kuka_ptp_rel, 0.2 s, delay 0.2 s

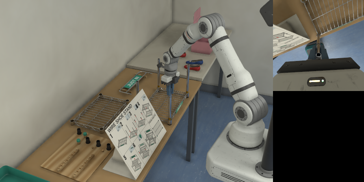R joints 22 36 102 0 41 168, 560 -203 227, 0 0 -100, -17 -98 0, 16. Torso joints 592. Base. Camera -207 1218 1196, 50 -70 -51, -83 -56 -3

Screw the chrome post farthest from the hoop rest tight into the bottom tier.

PTP_REL {A1 -0.01, A2 -0.11, A3 0.00, A4 -0.04, A5 0.10, A6 -0.69}
GRIP(31.1)
